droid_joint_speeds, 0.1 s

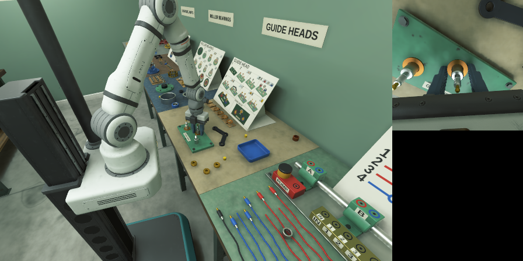R joints -35 35 130 -1 16 -11, 384 224 27, 0 -1 -100, 73 -68 0, 37. Torso joints 568. Base. Camera 222 -574 637, 15 79 -59, 97 -23 -6

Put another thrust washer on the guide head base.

[0.00, 0.00, 0.00, 0.00, 0.00, 0.00, 0.54, 0.000, 0.000, 0.000, 0.00]
